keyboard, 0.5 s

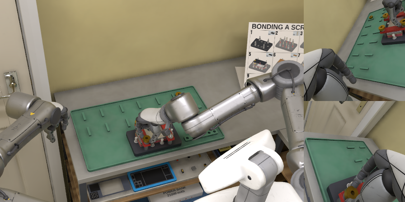R 37 1118 979, -2 100 1, -84 -2 54, 11, tips 15 31 134, 16 69 135, 7 48 68, -11 47 60. L -249 1051 929, 0 100 0, -43 0 -90, 26, tips 14 -21 134, 16 -81 136, 6 -46 80, -11 -43 71. Base. Camera 2049, 3 69 72, 100 -5 0

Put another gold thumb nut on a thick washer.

R> d1 z13 thumb -1 -13 0 index 0 13 0 middle 0 -1 5 ring 0 -2 5 L> x1
